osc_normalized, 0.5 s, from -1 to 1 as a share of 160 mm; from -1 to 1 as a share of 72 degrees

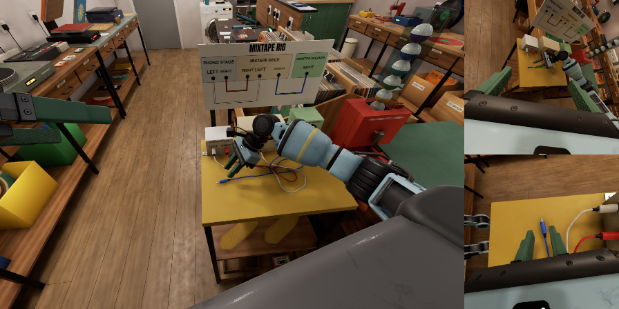R 560 -177 882, 4 58 -81, 100 -7 0, 30. L 408 97 1249, 53 -63 -56, -48 -77 42, 110. Base. Camera 139 -29 1403, 67 -25 -70, -35 -94 0

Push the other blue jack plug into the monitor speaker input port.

[0.020, 0.099, -0.190, -0.008, -0.003, 0.008, 0.46, 0.000, 0.000, 0.000, 0.000, 0.000, 0.000, -1.00, 0.000, 0.000, 0.000]
